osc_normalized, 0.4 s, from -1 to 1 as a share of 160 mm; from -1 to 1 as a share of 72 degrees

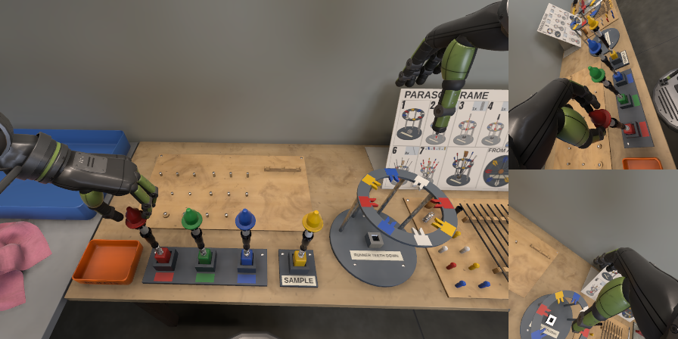R 422 -252 412, 0 0 -100, 100 0 0, 96, tips 15 -12 123, 21 106 124, 4 106 125, -13 107 122, -28 104 102. L 331 221 239, 0 0 -100, -29 96 0, 30, tips 15 -24 125, 24 -69 126, 6 -69 126, -10 -40 66, -21 -39 59. Base. Head 0 49. Camera 99 1 620, 66 0 -75, 0 -100 0

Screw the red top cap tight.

[0.000, 0.000, 0.000, 0.000, 0.000, 0.000, -1.00, 0.000, 0.000, 0.000, 0.000, 0.000, 0.000, 0.000, 0.000, 0.000, 0.000, 0.000, 0.000, 0.000, 0.000, 0.000, -0.001, -0.002, 0.002, -0.005, -0.003, 0.159, 0.91, 0.000, -0.019, 0.000, 0.000, 0.036, 0.001, 0.000, 0.051, 0.000, 0.000, 0.000, 0.000, 0.000, 0.000, 0.000, 0.000, 0.000, 0.000, 0.000, 0.000]
